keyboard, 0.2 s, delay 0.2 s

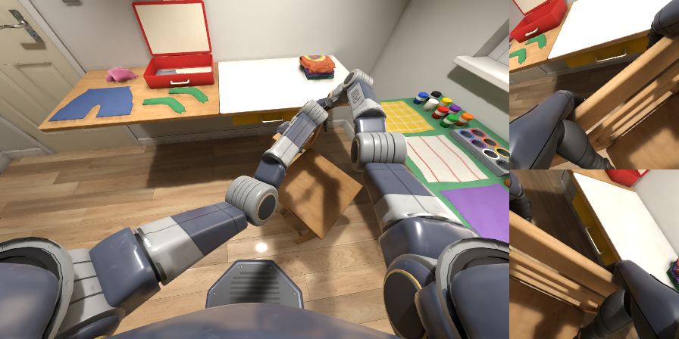R 278 511 621, 11 99 -7, -62 12 78, 96, tips 15 -12 123, 21 105 125, 4 106 125, -12 107 121, -28 104 102. L 151 522 508, 20 98 0, 58 -12 -80, 96, tips 15 12 123, 21 -104 125, 4 -106 126, -12 -107 121, -28 -104 102. Base. Head 0 54. Camera 1328, 0 82 58, 100 0 0

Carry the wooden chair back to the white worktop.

-
